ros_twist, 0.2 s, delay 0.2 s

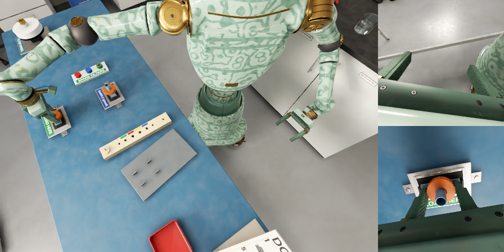R 308 -767 892, 0 1 -100, 83 55 1, 51. L 313 288 667, 39 -75 -53, -91 -25 -32, 110. Base. Camera 713 -192 1570, -44 -1 -90, 2 100 -3

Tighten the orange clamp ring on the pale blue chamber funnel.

right_twist: {linear: {x: 0.000, y: -0.002, z: 0.002}, angular: {x: 0.02, y: 0.01, z: -0.01}}
right_gripper: {position: 0.066}
left_twist: {linear: {x: 0.000, y: 0.000, z: 0.000}, angular: {x: 0.00, y: 0.00, z: 0.00}}
left_gripper: {position: 0.110}
cmd_vel: {linear: {x: 0.000, y: 0.000}, angular: {z: 0.00}}
